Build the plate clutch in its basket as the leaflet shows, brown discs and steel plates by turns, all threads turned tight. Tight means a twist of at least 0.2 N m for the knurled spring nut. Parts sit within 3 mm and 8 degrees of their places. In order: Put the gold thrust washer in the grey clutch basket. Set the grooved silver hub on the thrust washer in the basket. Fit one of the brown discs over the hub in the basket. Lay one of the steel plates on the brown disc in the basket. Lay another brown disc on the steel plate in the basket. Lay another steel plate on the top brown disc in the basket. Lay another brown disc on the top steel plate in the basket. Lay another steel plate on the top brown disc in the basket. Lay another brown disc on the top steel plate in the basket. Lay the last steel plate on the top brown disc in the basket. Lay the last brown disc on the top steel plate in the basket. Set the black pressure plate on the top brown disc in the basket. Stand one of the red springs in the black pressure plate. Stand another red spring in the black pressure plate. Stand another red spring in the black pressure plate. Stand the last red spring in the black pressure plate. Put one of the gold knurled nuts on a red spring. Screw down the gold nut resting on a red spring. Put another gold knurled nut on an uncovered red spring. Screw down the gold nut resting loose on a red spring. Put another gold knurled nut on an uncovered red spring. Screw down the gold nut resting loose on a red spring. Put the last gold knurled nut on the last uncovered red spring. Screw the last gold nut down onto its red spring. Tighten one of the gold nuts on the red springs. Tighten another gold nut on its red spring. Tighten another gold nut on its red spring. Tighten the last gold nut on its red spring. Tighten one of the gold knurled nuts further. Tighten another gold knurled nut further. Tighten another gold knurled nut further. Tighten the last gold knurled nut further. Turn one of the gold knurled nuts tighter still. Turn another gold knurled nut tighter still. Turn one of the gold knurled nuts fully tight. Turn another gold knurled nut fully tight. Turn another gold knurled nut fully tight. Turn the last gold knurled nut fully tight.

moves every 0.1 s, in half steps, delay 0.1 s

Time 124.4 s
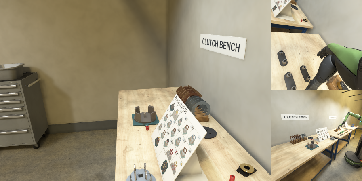C519 R534613260500600500578500563096t515488623i521606624m504606625r487607622e504500213

hold
Rm500498500
Ri498500500m500481499r500489501
Ri496500500m500456485r500458494
Ri495500500m502446462r502437467
Rm502461457r503451448
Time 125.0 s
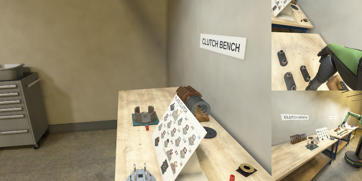C519 R534613260500600500578500563085t515488623i518605624m504571616r487575619e504500213

Ri498500500m502484470r502480459
Rr501497481
Rm500499494r500499493
Rt500501500i500499500m500500496r500500495
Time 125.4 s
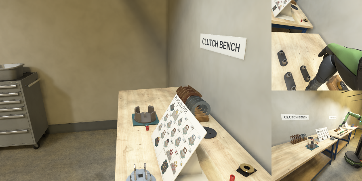C519 R534613260500600500578500563072t515488623i515605624m506544578r490540571e504500213

R511500488502502504500t500509501i500491501m500500497r500501496
R528500469507506510500t500514501i500488501
R546500442515510516500t500511501i500491501
R558500419520510520500t500515501i500485501m500500498r500500499
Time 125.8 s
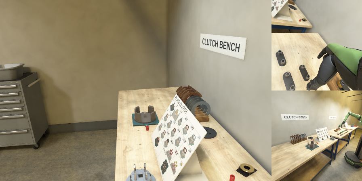C519 R538613256496600503579501561055t515499624i515595625m506544574r490540566e504502208

R564502405523510522500t500504500i500495500m500499500r500499500
R560500400523510520500t500514500i500487500m500500499r500500499
R554496401522510517500t500498500i500503500m500500501r500500501
R552492401519512514500
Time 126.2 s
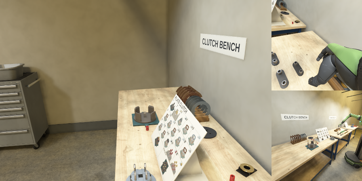C519 R550613237482596521583504555037t515511625i515582626m506544573r490540565e501512183

R548488399515512514500
R545486396512512511500
R542482397510514507500
R538480396508514506500
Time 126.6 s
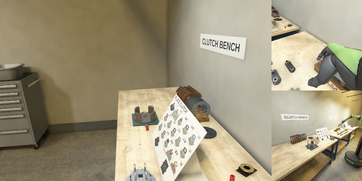C519 R560611216476591533587506548046t515506625i515588626m506544574r490540567e496521172

R535476396504516505500
R532474397502518504500
R532472397500522503500
R531470398499524502500
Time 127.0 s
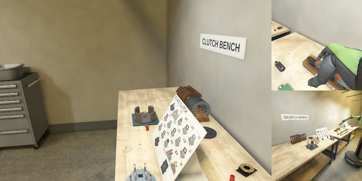C519 R567605194478589539593507537046t515505625i515588626m506544574r490540567e493526167

R530470397497526500500
R527470398496528499500
R527468398494532498500
R524468398492534497500
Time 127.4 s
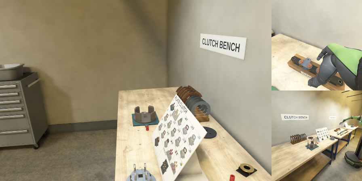C519 R573599172486590541598507518046t515505625i515588626m506544574r490540567e492529165

R523468400491534496500
R519470404490532493500
R514472421493528492500
R509480442495520494500
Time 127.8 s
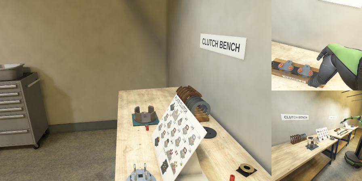C519 R578592151499592538600503494046t515505625i515588626m506544574r490540567e491531164

R505488464495512496500
hold
hold
hold
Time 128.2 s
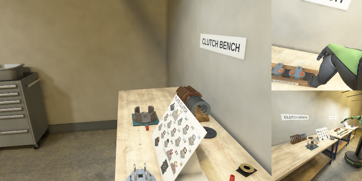C519 R579590145504593536599501486046t515505625i515588626m506544574r490540567e491531163

hold
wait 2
B502500505
B506500513
B511500523
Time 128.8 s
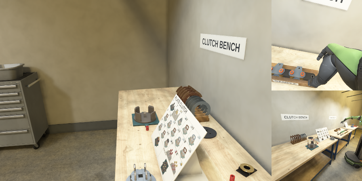C519 R580590146504593536599501487046t515505625i515588626m506544574r490540567e491531164

R505500506 B516500532
B520501541
B524501549
R500500506 B527501555
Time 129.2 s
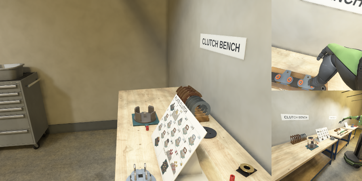C519 R592590167501593536600501495046t515505625i515588626m506544574r490540567e502531177

B530502561
B533502569
R501498504 B536502573
B538503576
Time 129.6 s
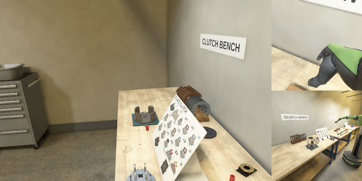C519 R610590213494593536599501513046t515505625i515588626m506544574r490540567e520531208

B540503582
R498498504 B541503584
B542503584
B542503585
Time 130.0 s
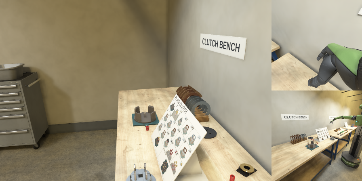C519 R622590278486593533593501536046t515505625i515588626m506544574r490540567e536531252

B542504585
B541504583
B540503580
B538503575
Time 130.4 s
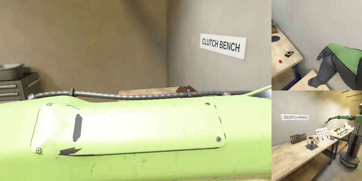C519 R617590349478593529581501558046t515505625i515588626m506544574r490540567e541531302

B535503572
B533503567
B530502560
R500498496 B527502553
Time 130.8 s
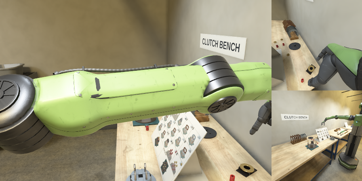C519 R599590407472593523567501574046t515505625i515588626m506544574r490540567e535531344

B523502547
B520502539
R501498496 B515501530
B511501521
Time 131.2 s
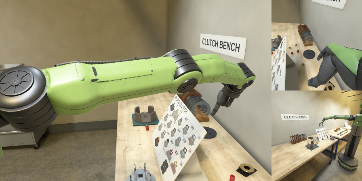C519 R581590443470593519556501583046t515505625i515588626m506544574r490540567e526531371

B506501514
R504498493 B504501505
B508501495
B519501482
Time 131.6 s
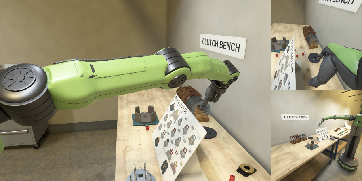C519 R575590452469593518553501585046t515505625i515588626m506544574r490540567e522531379

B532500467
R498504508498502500500 B543499452
B553498442
R502502500 B560497435
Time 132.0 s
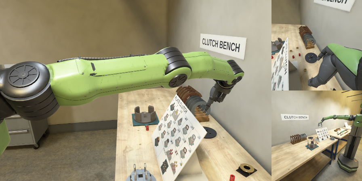C519 R581590451470593520559501581046t515505625i515588626m506544574r490540567e524531382

R502500496 B565496429
B567495427
B567495429
B564495434
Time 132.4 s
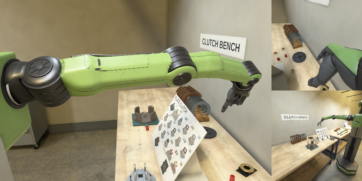C519 R599590443474593525573501569046t515505625i515588626m506544574r490540567e529532386

R500500500 B559495439
B551496447
B542497459
R498498498502500500500 B530498472
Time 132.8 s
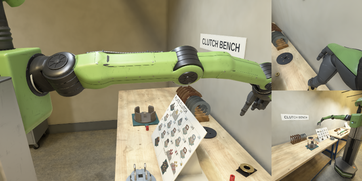C519 R614590432479593529584502555046t515505625i515588626m506544574r490540567e535532388

B518498484
R496498501
hold
hold
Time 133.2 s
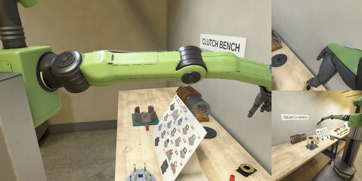C519 R618591429481593531587501550046t515505625i515588626m506544574r490540567e537532389

hold
hold
B500500500
R500504500
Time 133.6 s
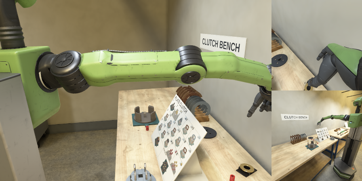C519 R618590429481593531587501550046t515505625i515588626m506544574r490540567e537531389

R498512499e500512500
R498524499e500526500
R500534500e500538500
R502542501e500542500
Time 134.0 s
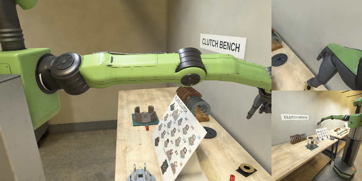C519 R618593429481593531587501550046t515505625i515588626m506544574r490540567e537534389

R501552502e499546498
R498554501e499548498
R500550500e499546498
R500544500e500546500
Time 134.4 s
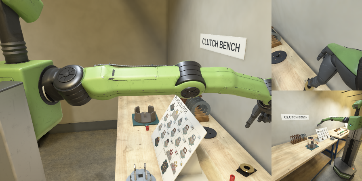C519 R618604429481593531587501550046t515505625i515588626m506544574r490540567e537544388

R500546500e500546500
R500546500e500546500
R500546500e500546500
R500546500e500546500
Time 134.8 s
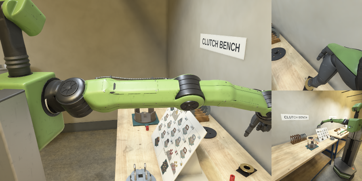C519 R618614429481593531587501550046t515505625i515588626m506544574r490540567e537554388

R500548500e500546500
R500546500e500546500
R500546500e500546500
R501546502e500546500
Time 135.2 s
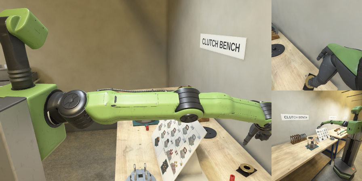C519 R618624429481593531587501550046t515505625i515588626m506544574r490540567e537564388

R501546502e500546500
R500546500e500546500
R500546500e500546500
R500544500e500546500
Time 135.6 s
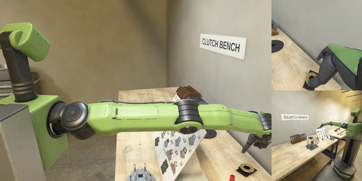C519 R618633429481593531587501550046t515505625i515588626m506544574r490540567e537573389

R500538500e501544502
R500528500e501536502
R500516500e501522502
hold
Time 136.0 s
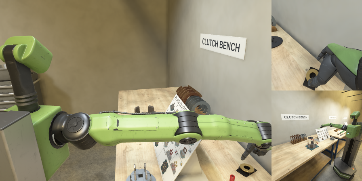C519 R618642429481593531587501550046t515505625i515588626m506544574r490540567e537582389

hold
hold
hold
hold
E489501
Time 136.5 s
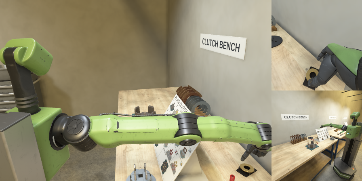C519 R618642429481593531587501550046t515505625i515588626m506544574r490540567e537583389

E465503
E431505
E398507
E373509
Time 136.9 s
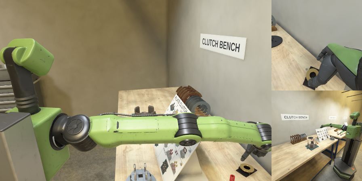C519 R618642429481593531587501550046t515505625i515588626m506544574r490540567e537583389

E360510
E361510
E376509
E405507
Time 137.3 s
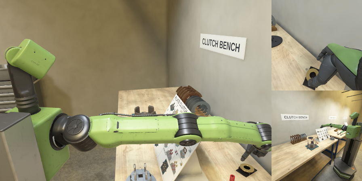C519 R618642429481593531587501550046t515505625i515588626m506544574r490540567e537583389

E442504
hold
hold
hold
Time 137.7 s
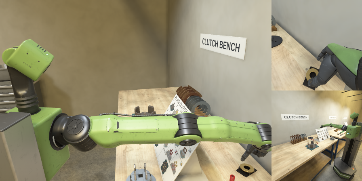C519 R618642429481593531587501550046t515505625i515588626m506544574r490540567e537583389

hold
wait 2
R499524502501504498500
R499546502499508497500
R499554502499510496500
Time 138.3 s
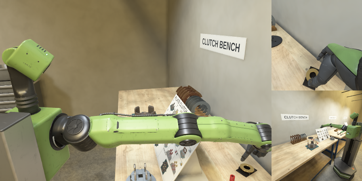C519 R618644429482593531587501549046t515505625i515588626m506544574r490540567e537584389

R501544503499510496500
R499526502
R500510500
hold
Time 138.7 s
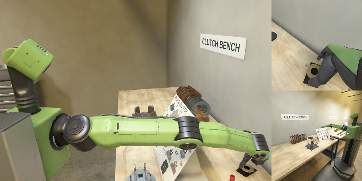C519 R618653430486594532590499544046t515505625i515588626m506544574r490540567e537585387

hold
hold
hold
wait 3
R497510501500504500500t500502500i500497500
